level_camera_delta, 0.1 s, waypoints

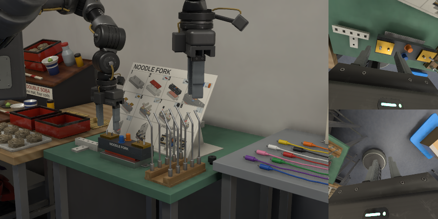R 61 198 951, -1 100 0, 17 0 -99, 28. L -186 440 1570, 1 100 1, 76 0 -65, 64. Base. Camera 549, 0 24 97, 100 0 0

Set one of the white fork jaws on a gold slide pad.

R500500499 L449504531499499501482 B500500500
